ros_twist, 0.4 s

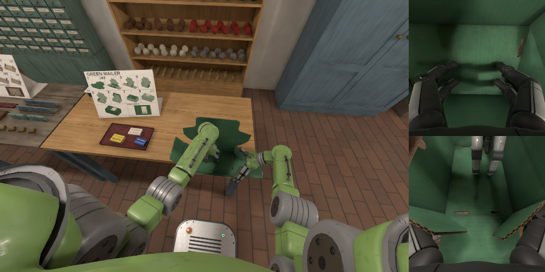R 471 -115 21, 6 73 -68, 100 -2 7, 126, tips 18 -96 130, 18 98 132, -18 95 134, -18 -95 134. L 491 36 18, 0 0 -100, 1 100 0, 70, tips 18 43 146, 18 -43 147, -18 -43 146, -18 43 146. Base. Camera 103 7 804, 56 7 -82, 12 -99 0

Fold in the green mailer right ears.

right_twist: {linear: {x: 0.011, y: -0.008, z: 0.021}, angular: {x: -0.10, y: 0.12, z: 0.00}}
right_gripper: {position: 0.126}
right_thumb: {thumb_x: 0.002, thumb_y: 0.011, thumb_z: 0.008}
right_index: {index_x: 0.000, index_y: -0.009, index_z: 0.003}
right_middle: {middle_x: 0.000, middle_y: -0.015, middle_z: 0.008}
right_ring: {ring_x: 0.000, ring_y: 0.015, ring_z: 0.007}
left_twist: {linear: {x: 0.000, y: 0.000, z: 0.000}, angular: {x: 0.00, y: 0.00, z: 0.00}}
left_gripper: {position: 0.073}
left_thumb: {thumb_x: 0.000, thumb_y: 0.000, thumb_z: 0.000}
left_index: {index_x: 0.000, index_y: 0.000, index_z: 0.000}
left_middle: {middle_x: 0.000, middle_y: 0.000, middle_z: 0.000}
left_ring: {ring_x: 0.000, ring_y: 0.000, ring_z: 0.000}
cmd_vel: {linear: {x: 0.000, y: 0.000}, angular: {z: 0.000}}
